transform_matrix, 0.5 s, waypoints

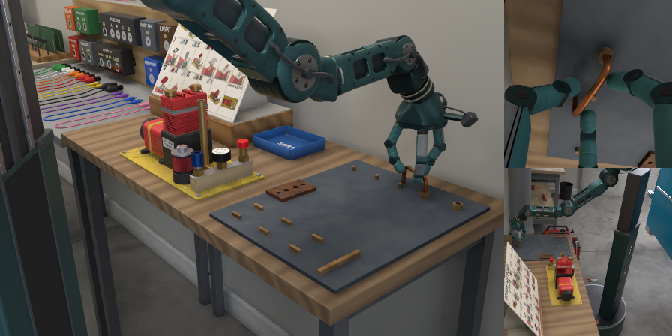R 540 367 43, -1 0 -100, -93 -37 1, 36, tips 0 -18 152, 27 15 152, -27 15 152. Base. Camera 253 -648 468, -3 93 -38, 100 2 -3
matrix: 0.370 -0.929 -0.006 0.540 -0.929 -0.370 -0.001 0.367 -0.001 0.006 -1.000 0.043; gripper: 0.036; thumb: 0.000 -0.018 0.152; index: 0.027 0.015 0.152; middle: -0.027 0.015 0.152
base: 0.000 0.000 0.000

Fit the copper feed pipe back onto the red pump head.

matrix: 0.370 -0.929 -0.005 0.540 -0.929 -0.370 0.000 0.367 -0.002 0.005 -1.000 0.044; gripper: 0.007; thumb: 0.000 -0.002 0.149; index: 0.016 0.009 0.154; middle: -0.016 0.009 0.154
base: 0.000 0.000 -0.001
